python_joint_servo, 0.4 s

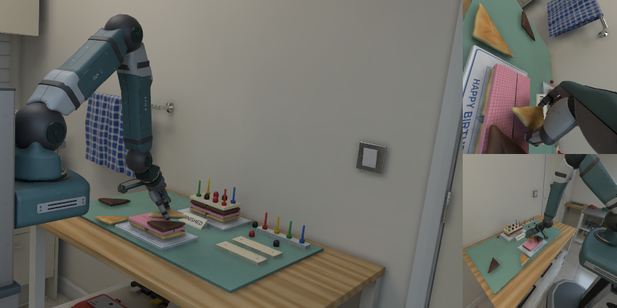R joints -11 41 130 -36 -42, 539 81 79, 32 -35 -88, 73 68 0, 34, tips 15 13 125, 15 81 126, 6 43 71. Torso joints 721. Base. Camera -469 -996 572, 76 63 -19, 65 -75 10
arm.servo_j([-0.189, 0.723, 2.264, -0.637, -0.726])
arm.gripper.move(0.034)
arm.move_thumb(0.015, 0.013, 0.125)
arm.move_index(0.015, 0.081, 0.126)
arm.move_middle(0.006, 0.043, 0.071)
torso.move(0.721)
base.move(0.000, 0.000, 0.000)

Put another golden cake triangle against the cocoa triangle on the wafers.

arm.servo_j([-0.190, 0.762, 2.250, -0.662, -0.729])
arm.gripper.move(0.032)
arm.move_thumb(0.015, 0.015, 0.125)
arm.move_index(0.015, 0.079, 0.126)
arm.move_middle(0.006, 0.043, 0.072)
